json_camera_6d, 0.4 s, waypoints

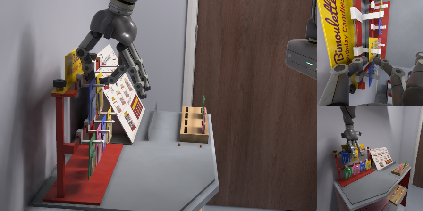R -153 -75 1240, -34 85 39, 93 37 -1, 14, tips 0 -19 175, 30 123 158, 0 18 178, -30 123 158. Base. Camera 564, 4 -96 -27
{"arm": {"position": [-0.153, -0.075, 1.240], "rotation": [0.150, -0.360, 0.921, 0.927, 0.374, -0.005], "gripper": 0.014, "thumb": [0.000, -0.019, 0.175], "index": [0.030, 0.123, 0.158], "middle": [0.000, 0.018, 0.178], "ring": [-0.030, 0.123, 0.158]}, "base": [0.000, 0.000, 0.000]}

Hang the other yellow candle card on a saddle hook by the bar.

{"arm": {"position": [-0.150, -0.098, 1.233], "rotation": [0.150, -0.360, 0.921, 0.927, 0.374, -0.005], "gripper": 0.019, "thumb": [0.000, -0.025, 0.177], "index": [0.030, 0.124, 0.157], "middle": [0.000, 0.019, 0.178], "ring": [-0.030, 0.124, 0.157]}, "base": [0.000, 0.000, 0.000]}
